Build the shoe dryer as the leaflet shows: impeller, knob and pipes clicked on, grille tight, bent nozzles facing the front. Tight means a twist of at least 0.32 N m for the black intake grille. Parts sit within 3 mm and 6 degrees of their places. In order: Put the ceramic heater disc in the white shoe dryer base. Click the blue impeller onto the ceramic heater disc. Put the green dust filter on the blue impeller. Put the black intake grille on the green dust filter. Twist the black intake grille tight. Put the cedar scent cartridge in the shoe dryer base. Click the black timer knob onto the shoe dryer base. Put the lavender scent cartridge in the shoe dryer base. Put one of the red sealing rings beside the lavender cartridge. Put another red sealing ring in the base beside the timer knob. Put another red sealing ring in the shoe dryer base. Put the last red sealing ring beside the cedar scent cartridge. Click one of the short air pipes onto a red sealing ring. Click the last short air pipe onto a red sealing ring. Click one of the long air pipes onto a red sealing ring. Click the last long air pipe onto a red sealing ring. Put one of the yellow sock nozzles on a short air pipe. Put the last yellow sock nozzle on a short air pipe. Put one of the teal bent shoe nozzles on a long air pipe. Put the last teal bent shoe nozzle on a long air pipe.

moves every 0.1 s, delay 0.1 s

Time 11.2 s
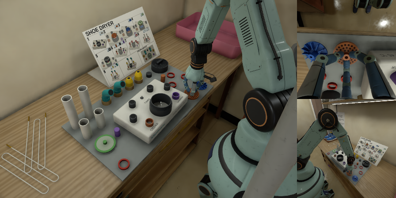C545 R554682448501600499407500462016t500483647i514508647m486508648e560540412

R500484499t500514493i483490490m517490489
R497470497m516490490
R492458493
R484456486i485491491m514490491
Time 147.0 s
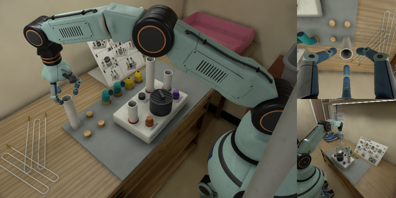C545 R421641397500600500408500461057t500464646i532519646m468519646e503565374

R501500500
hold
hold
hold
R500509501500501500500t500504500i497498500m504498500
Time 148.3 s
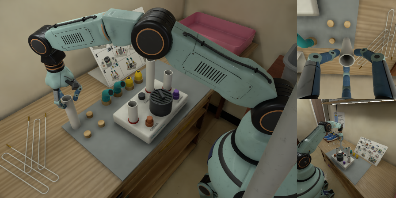C545 R421648397500600499408500462041t500473646i526515646m475514646e503567375

Rt500504500i497498500m504498500
R500499500t500506500i496498500m505497500
R500494500t500501500i498499500m501499500
R500487500t500506498i493496498m507495497
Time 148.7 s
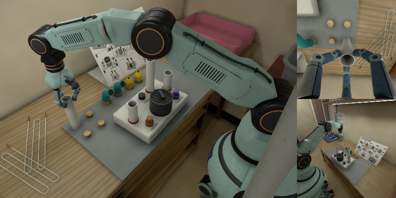C545 R421648397501600499408500462036t500476647i524514647m477514648e503567375

R501478500t500510495i487492494m514492493
R503472501t500515493i483490491m518489490
R514472504
R526475508t500511495i486492493m515492493
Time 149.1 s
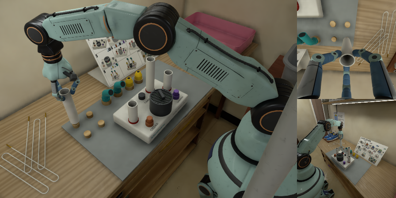C545 R422638398500600499408500462033t500477646i522513646m478512646e504563375

R537477511t500509496i488493495m513493495
R543479513t500511496i486492494m515493494
R546482513t500512495i484491493m516491493
R547484513t500513495m517491492
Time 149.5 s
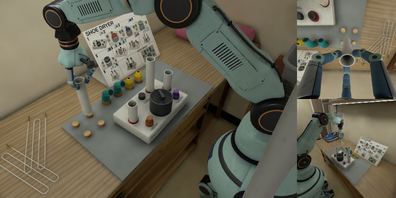C545 R439628403500600499408499462033t500477646i522513646m478513647e517546375

R546485513
R546486514
R547488515
R547489514
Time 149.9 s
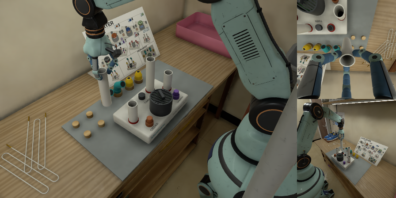C545 R459622408499600499408499462033t500477646i522513646m478513647e533532375

R546492513
R543496513
R533504510
R520511506
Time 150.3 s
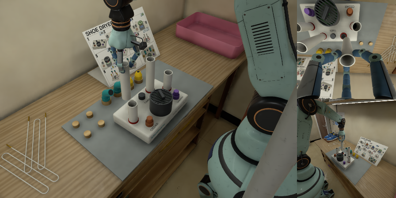C545 R479620414500600499408499462033t500477646i522513646m478513647e547523374

R508514503t500510496i486492494m515493493
R502513501t500509496i488493495m514494494
R500509500m513494495
R500504500t500509497i489493495
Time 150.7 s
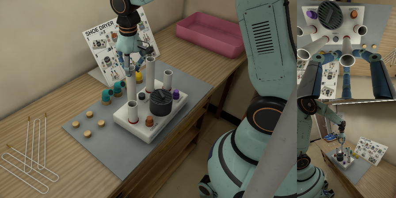C545 R482625415500600499408500462033t500477646i523513646m479513647e548523374

hold
hold
R500501500
R500504500
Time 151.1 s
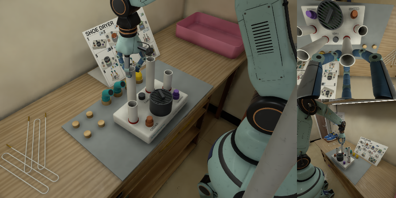C545 R482626415500600499408500462033t500477647i523513646m479513647e548523375

R500508500
R500511500
R500513501
R500513500
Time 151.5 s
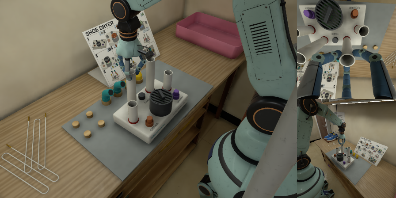C545 R482630415500600499408500462033t500477647i523513646m479513647e547524375

R500510500t500510496i487493495m513493494
R500506500t500511495i485492493m515492493
Rt500512495i483491493m516491493
Ri483491492m517490492
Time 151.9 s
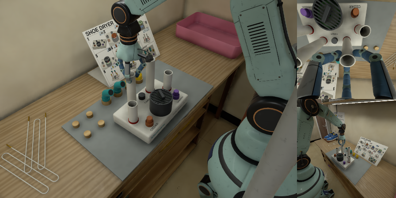C545 R482633415500600499408500462033t500478646i523513646m479513646e545525376

Ri483491493
hold
R501503500
R501501500
R501498500
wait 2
Rt500509496i487493494m513493494
R501500500t500503499i495497499m505497499
Rt500499500i501500500m499500500
R500498500t500497500i503501500m497501500
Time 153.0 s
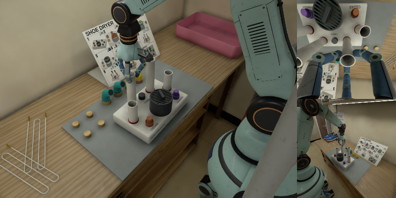C545 R482632415500600499408500462034t500478646i523514646m478514647e546525376

R500492500t500495500i504502500m496502500
R500484501t500482500i514508500m487507500
R500473502t500484500i511507500m489506500
R499466506499501501500t500489500i507504500
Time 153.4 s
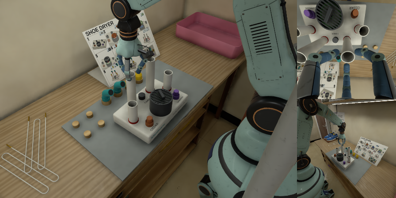C545 R482627415500600499408500462053t500467647i531518647m471518647e547524375

R498472516498501502500
R497486527497502503500
R495502538496503503500
R493515544496503504500
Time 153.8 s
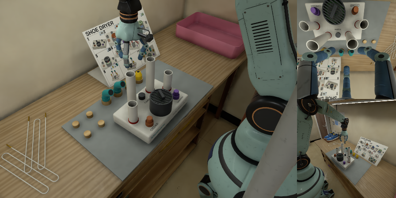C545 R481617424497600496407495464065t500460647i535520647m465521647e549523377

R493524546496504505500
R494529544496504505500
R494531541496503504500
R494533539496503504500
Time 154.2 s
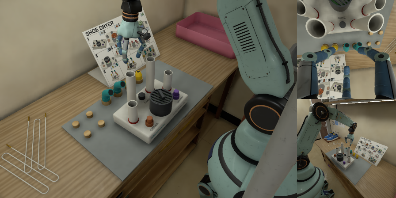C545 R478628443490599489405487470065t500460647i535520647m465521647e542533390

R495537537497503504500
R496539533497503504500
R496543525498502503500
R497547516499501502500
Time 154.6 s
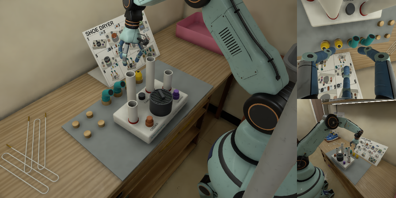C545 R476644458485597483405481475065t500460647i535520647m465521647e537547405

R499547507
R500542502
R500531500
R500519499
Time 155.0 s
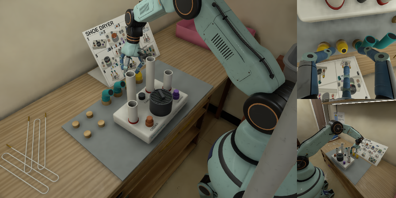C545 R475663461484597483405480475065t500460647i535520647m465521647e533558412

R500509499
R500504500
R500502500
hold
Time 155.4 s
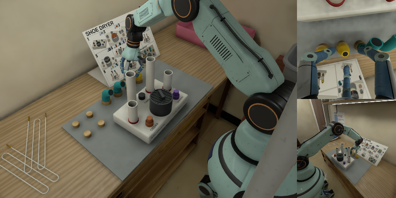C545 R475667461484597483405480475065t500460647i535520647m465521647e532560413

hold
hold
R500507500t500505500i496497500m504497500
R500516500
R499522500t500505500i495497500m505497500
